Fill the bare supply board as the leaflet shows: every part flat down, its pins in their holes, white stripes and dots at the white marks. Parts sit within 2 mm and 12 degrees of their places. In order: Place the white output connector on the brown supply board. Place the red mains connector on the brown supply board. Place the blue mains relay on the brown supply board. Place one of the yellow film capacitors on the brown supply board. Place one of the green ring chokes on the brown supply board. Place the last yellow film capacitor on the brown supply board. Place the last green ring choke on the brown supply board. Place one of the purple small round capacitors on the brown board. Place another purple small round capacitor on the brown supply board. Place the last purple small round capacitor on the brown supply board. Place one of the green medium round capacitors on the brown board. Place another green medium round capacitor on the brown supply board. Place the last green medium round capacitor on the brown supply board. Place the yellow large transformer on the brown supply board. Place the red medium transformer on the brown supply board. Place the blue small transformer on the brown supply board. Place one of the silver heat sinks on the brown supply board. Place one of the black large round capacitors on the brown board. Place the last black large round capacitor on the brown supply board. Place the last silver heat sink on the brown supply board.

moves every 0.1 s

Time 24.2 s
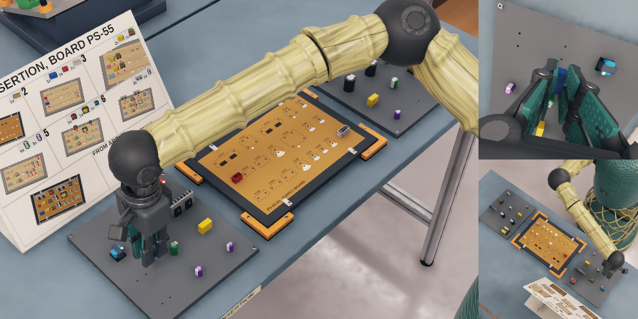C546 R464756441500600501430499571012e570677494

R541500535e538492538
R546500540e543491539
R548499541e546491537
R548500540e548493535
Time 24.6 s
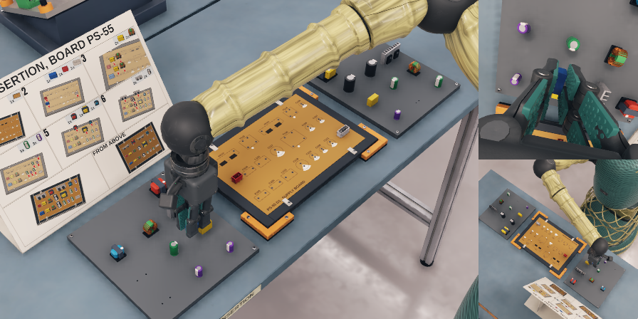C546 R484756458499600501429499571012e589672511

R549501541e549496534
R548501540e549498531
R544502537e545499526
R538504533e540501522
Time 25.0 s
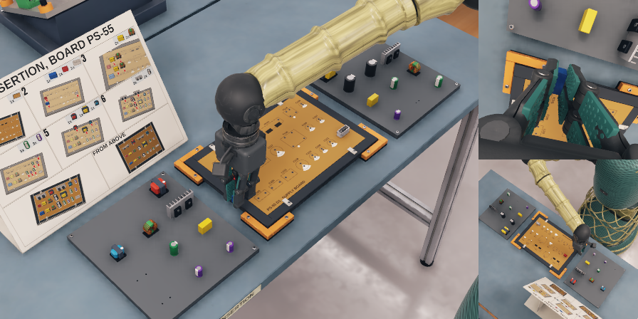C546 R504756475500600500429499571012e610671524

R528510524e528504516
R518515516e516506511
R508513508e506505506
R502507502
